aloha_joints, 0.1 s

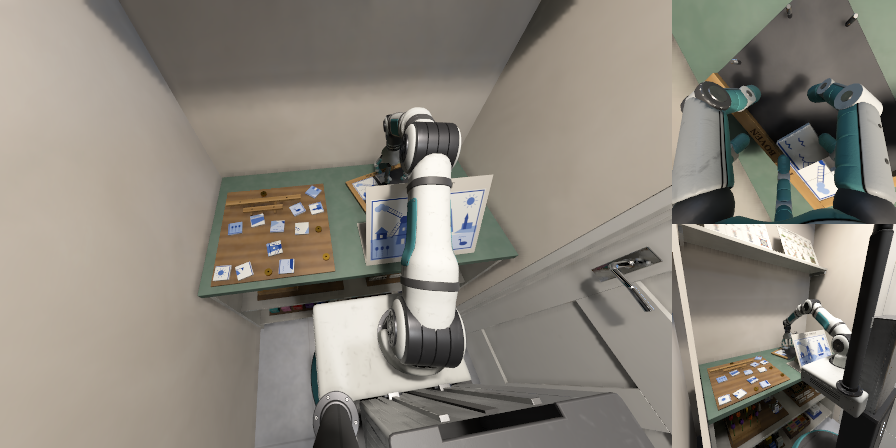R joints 11 54 67 -13 54 -112, 741 -183 64, 6 -19 -98, -29 94 -20, 95, tips 0 -55 147, 53 -17 147, 33 45 147, -33 45 146, -53 -17 147. Torso joints 644. Base. Head -8 56. Camera 14 176 778, 55 -8 -83, -13 -99 0
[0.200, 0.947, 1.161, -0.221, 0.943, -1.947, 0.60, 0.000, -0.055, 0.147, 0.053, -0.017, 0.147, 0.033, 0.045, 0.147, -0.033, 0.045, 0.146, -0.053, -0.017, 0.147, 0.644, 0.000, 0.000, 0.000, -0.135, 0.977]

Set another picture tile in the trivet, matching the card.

[0.207, 0.965, 1.142, -0.219, 0.943, -1.964, 0.51, 0.000, -0.055, 0.147, 0.052, -0.017, 0.147, 0.023, 0.042, 0.146, -0.025, 0.043, 0.146, -0.053, -0.017, 0.147, 0.644, 0.000, 0.000, -0.001, -0.136, 0.977]
